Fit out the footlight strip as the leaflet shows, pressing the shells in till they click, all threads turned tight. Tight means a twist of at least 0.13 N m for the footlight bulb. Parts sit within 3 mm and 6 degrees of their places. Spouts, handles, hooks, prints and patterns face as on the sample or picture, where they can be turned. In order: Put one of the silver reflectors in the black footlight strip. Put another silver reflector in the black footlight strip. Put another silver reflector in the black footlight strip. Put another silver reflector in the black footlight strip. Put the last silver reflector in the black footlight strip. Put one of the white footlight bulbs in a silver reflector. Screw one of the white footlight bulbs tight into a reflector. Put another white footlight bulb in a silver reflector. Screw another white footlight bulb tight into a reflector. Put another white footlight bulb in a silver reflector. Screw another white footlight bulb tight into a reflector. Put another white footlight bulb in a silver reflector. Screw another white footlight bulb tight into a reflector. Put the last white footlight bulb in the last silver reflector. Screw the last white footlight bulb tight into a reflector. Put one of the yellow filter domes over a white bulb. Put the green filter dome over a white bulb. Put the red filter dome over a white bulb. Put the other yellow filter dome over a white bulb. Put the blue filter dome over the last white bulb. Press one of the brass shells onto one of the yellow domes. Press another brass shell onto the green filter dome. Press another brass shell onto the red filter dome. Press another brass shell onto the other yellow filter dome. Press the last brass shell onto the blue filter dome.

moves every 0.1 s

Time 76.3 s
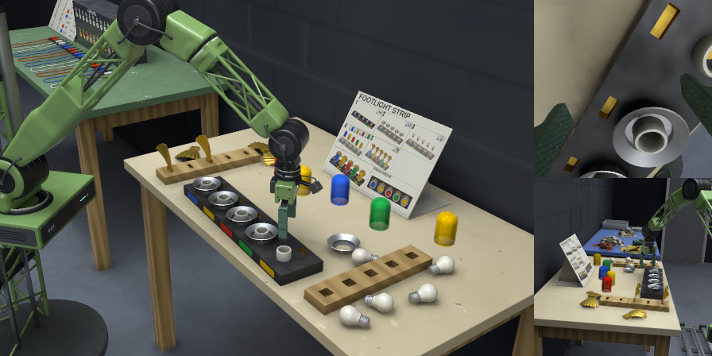C527 R516730622500600500477500403104e429598651

R559506500500499499500
R559507500500498499500
R555507499
R549509499
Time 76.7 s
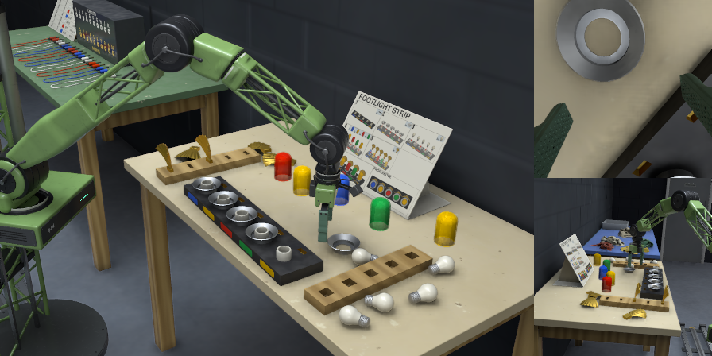C527 R542733622500600500479500402104e444615650

R534510500499499499500
R519510500
R508506500
hold
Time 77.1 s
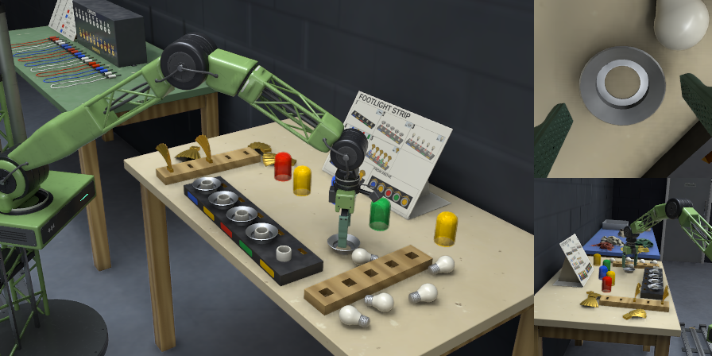C527 R552737622500600500480500402104e451624650

hold
hold
R499511501501500500500
R499521501501500501500
